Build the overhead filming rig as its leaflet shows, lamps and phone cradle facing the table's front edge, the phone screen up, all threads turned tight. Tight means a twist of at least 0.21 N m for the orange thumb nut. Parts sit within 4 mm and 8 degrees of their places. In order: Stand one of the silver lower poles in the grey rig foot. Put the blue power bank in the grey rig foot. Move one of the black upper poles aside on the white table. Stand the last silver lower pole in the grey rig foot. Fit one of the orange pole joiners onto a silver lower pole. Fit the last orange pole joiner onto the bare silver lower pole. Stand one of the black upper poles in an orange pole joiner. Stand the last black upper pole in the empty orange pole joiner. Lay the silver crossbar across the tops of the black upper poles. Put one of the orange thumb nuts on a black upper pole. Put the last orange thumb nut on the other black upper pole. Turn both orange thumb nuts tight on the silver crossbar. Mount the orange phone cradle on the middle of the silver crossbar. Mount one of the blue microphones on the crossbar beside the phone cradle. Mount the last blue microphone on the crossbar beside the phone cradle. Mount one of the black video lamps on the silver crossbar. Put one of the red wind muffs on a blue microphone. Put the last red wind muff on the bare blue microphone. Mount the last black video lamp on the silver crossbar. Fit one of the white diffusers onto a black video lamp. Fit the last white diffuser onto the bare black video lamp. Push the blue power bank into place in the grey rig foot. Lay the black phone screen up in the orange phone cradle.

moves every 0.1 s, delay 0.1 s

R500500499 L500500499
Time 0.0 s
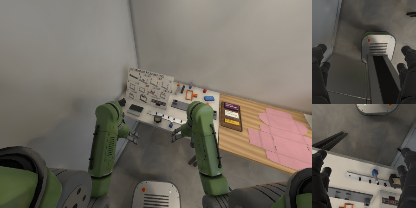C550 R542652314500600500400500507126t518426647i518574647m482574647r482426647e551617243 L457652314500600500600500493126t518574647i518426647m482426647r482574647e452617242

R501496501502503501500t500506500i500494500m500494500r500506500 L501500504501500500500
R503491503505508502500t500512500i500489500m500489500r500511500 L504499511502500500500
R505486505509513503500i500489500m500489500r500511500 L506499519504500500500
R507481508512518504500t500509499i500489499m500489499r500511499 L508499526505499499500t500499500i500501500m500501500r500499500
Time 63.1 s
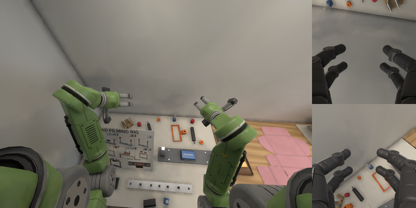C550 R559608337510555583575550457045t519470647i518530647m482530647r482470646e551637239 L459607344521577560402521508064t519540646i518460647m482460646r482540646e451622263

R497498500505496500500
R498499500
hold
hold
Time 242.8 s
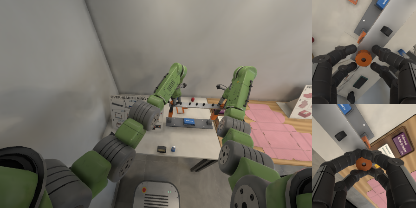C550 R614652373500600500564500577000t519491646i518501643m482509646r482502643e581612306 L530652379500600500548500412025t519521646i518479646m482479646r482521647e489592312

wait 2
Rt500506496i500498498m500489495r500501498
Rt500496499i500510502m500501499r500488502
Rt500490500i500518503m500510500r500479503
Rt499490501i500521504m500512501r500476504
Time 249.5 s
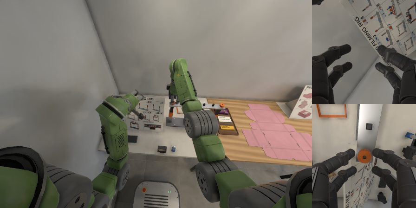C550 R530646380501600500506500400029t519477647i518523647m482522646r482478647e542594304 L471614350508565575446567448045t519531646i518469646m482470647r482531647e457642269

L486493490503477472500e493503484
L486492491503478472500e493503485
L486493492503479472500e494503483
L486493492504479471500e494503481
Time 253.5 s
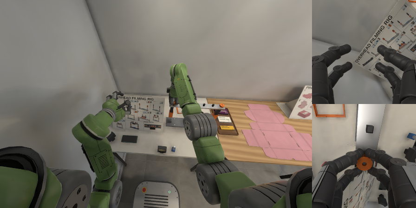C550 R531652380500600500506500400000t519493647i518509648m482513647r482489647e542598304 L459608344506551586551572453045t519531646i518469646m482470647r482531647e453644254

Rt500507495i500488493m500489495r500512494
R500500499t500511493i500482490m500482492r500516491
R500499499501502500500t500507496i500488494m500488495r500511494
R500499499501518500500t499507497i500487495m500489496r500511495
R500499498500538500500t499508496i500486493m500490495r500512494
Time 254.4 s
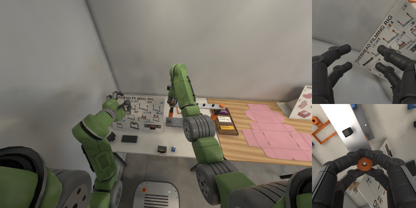C550 R531652380500600500444500417000t519495646i518504645m482509645r482496644e542602304 L459608344506551586551572453045t519531646i518469646m482470647r482531647e453644254

Rt499510495i500490495m500488495r500509495
Ri500489494m500487495r500510495
hold
hold
R500498499500522500500
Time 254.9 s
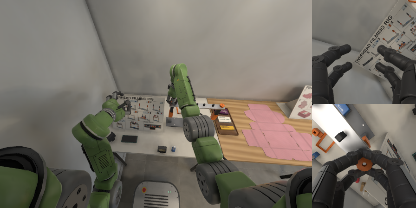C550 R531652380500600500434500425000t519495646i518502644m482509645r482497644e542602304 L459608344506551586551572453045t519531646i518469646m482470647r482531647e453644254

R500498499500544500500
R499499498500552500500
R499499498501549501500m500487494
R500498498501531501500t499513495
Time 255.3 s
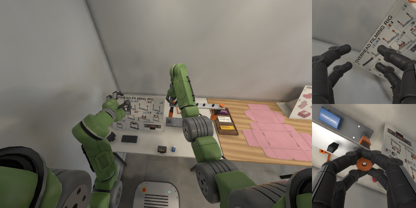C550 R531652380500600500403500474000t519492646i518500644m482510645r482500643e542606305 L459608344506551586551572453045t519531646i518469646m482470647r482531647e453644254

R500498499500512500500
R500498499500504500500
hold
R499499499501505501500t500514494
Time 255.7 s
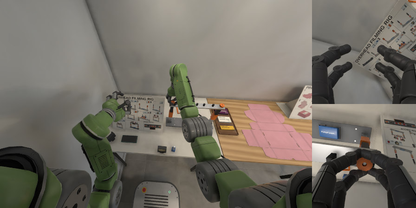C550 R531652380500600500400500491000t519492647i518500644m482511646r482500643e542606305 L459608344506551586551572453045t519531646i518469646m482470647r482531647e453644254

R499499499501520501500
R499498498500534500500
R499499499500527500500
R499498499501513501500
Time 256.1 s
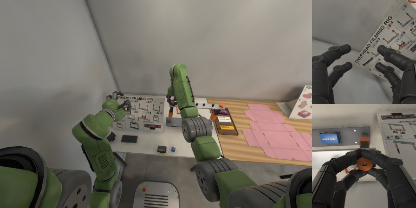C550 R531652380500600500402501520000t519493647i518501644m482511646r482500643e541608306 L459608344506551586551573453045t519531646i518469646m482470647r482531647e452644254

hold
hold
R499498499501515500500
R499498499501526500500
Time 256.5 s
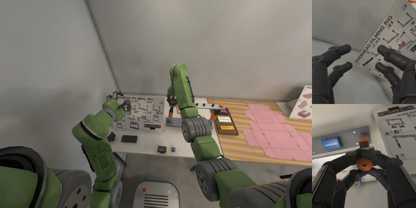C550 R531652380500600500404500527000t519492647i518501644m482511646r482500643e541608306 L459608344506551586551572453045t519531646i518469646m482470647r482531647e452644254

R499498499501521500500
Rm500484493
hold
R500498499501503501500
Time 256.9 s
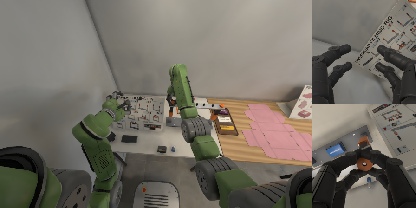C550 R531652380500600500411500546000t519492647i518500644m482511646r482500643e541609306 L459608344506551586551572453045t519531646i518469646m482470647r482531647e453644254

hold
hold
Rt500513494i500491495
Rt500507496i500497497m500490495r500500498
Rt500496499i500510501m500501499r500488502
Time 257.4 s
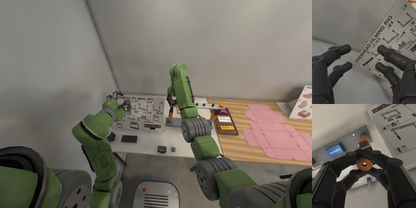C550 R531652380500600500411500546000t519493646i518500644m482511646r482500643e542609306 L459608344506551586551572453045t519531646i518469646m482470647r482531647e453644254

Rt499488500i500519503m500508501r500480503
Rt499487501i500522504m500509501r500478504
Rt499486502i500526505r500475505
R500497498t500488502i500530505m500509502r500471506
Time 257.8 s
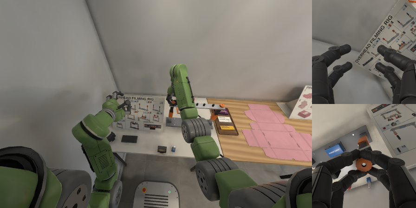C550 R531652380500600500411500546000t518486644i518500641m482515645r482498641e542609305 L459608344506551586551572453045t519531646i518469646m482470647r482531647e453644254

Rt500488503i500534506m500509503r500468507
Rt500488503i500538506m500510503r500464507
Rt500488504i500542507m500510504r500460507
Ri500545506m500511503r500457506
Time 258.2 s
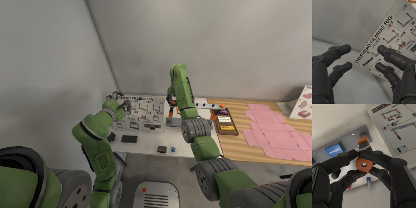C550 R531652380500600500411499546007t518480645i518503641m482521647r482496641e542609305 L459608344506551586551572453045t519531646i518469646m482470647r482531647e453644254

Rt501490504i500547506m500502501r500455506
R501499498500503500500t500500501i500516502m500497499r500484502
Rt500506499i500486500m500495499r500511500
Rt500508498i500477499r500517499
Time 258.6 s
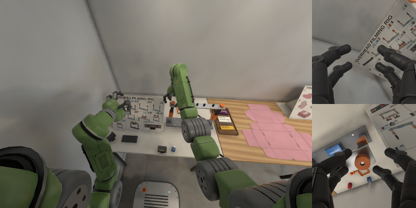C550 R531651380500600500412500548049t518474648i518539648m482523647r482463648e542609306 L459608344506551586551572454045t519531646i518469646m482470647r482531647e453644254

Ri500481499r500517499
hold
R500500499r500505499
R500500499
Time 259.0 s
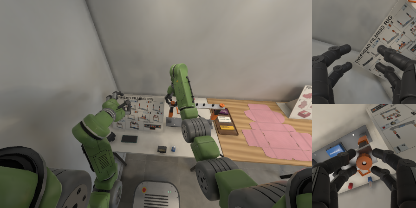C550 R531652380500600500413499548026t518479647i518521647m482521647r482479647e542609306 L459608344506551586551572453045t519531646i518469646m482470647r482531647e453644254

hold
R501500498
hold
hold
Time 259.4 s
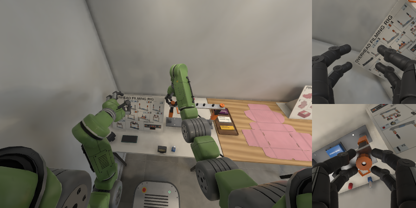C550 R531652380500600500413500548025t518479647i518521647m482521647r482480647e542609306 L459608344506551586551572453045t519531646i518469646m482470647r482531647e453644254

R500491499 L502503502498504505500t500495500i500505500m500505500r500495500
R501482498501501500500t500498500i500503500m500502500r500497500 L504507507495510510500
R503475493504504501500t500492500i500508500m500508500r500491500 L506510512493515515500t500495500m500505500r500495500
R507474487507507501500t500491500i500510500m500510500r500490500 L507513515491518518500t500495500i500505500m500505500r500495500
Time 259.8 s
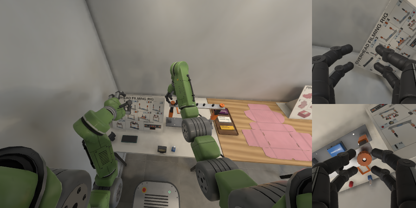C550 R531646379499600503414498551030t518477647i518523647m482523647r482478647e542608304 L461611347510557581534575443036t519526646i518474646m482474646r482526647e453642258

R511475481511512502500m500508500 L508514516490519519500t500499500i500501500m500501500r500499500
R514478476514515503500 L509514515490520519500t500493498i500510497m500510497r500489497
R515479473515517504500 L509514515490521519500t500498500i500502500m500502500r500498500
R515479473516518504500t500499500 L508514516490521518500t500495499i500507498m500507498r500493498
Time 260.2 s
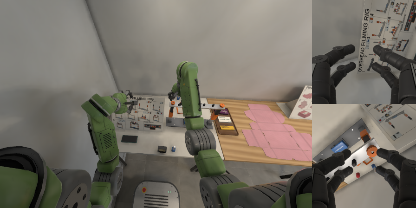C550 R536636371498597523426483565044t518470647i518531647m482530647r482470647e545616291 L464618354514572567493569428024t519520645i518480645m482481645r482519645e453636268

R515480474516517504500 L508515516491522516500t500490497i500514496m500514496r500486495
R515481474516517505500 L508515516491523516500t500502501i500498501m500498501r500502501
R515481474515517506500 L508515517491523516500i500495502
R515481474515516507500 L508515517491523515500
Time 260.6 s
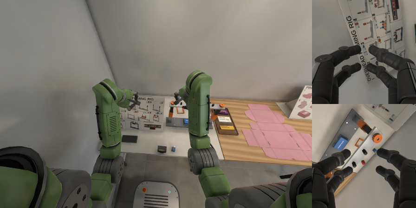C550 R542628362499590544444463574045t518469647i518531647m482531647r482470647e547624281 L468625361515583553458554427016t519517645i518485644m482486644r482514644e454631274

R515481474516515508500 L508515516491523513500
R515482473516515509500 L509515516491524513500
R515482474516514510500 L509515516491525512500
R515481474517513511500 L508515517491525511500
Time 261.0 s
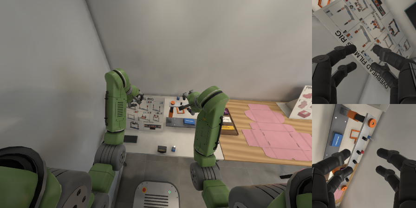C550 R549618350501575567469437571045t518469647i518531647m482531647r482470647e550636266 L472633369512594533422530445028t519522647i518478646m482479646r482521647e456620286

R515481474517513511500 L508516517490525510500
R514482475516513511500 L509516517490525510500
R512484478514511510500 L509515516490526509500
R509487482511509508500 L508515516490526508500
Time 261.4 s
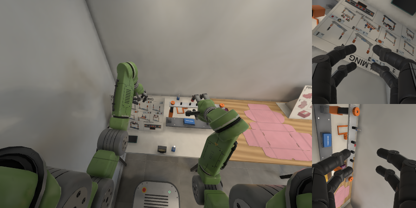C550 R555610340504557582493418557045t518469647i518531647m482531647r482470647e551644255 L475640376507599514404510476028t519522647i518478646m482478646r482521647e460610298

R506491487508506505500 L507514514491522507500
R504494492505504503500 L505511511493518505500
L503507507496513503500
L502504503498508502500
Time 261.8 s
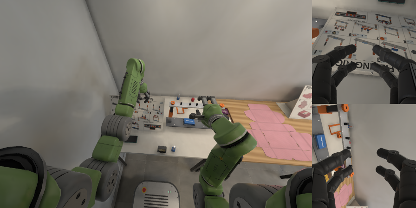C550 R557607337506550586501413550045t518469647i518531647m482531647r482470647e551646250 L478645381501600500400501503028t519522647i518478646m482478646r482521647e463603307

L501501500
hold
hold
hold
